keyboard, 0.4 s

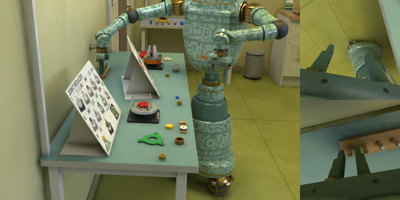R -295 668 2131, -5 100 2, 4 -2 100, 21. L 362 574 1731, 0 100 0, -73 0 69, 66. Base. Camera 1538, 1 37 93, 100 -2 0

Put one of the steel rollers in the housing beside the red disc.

R> f4
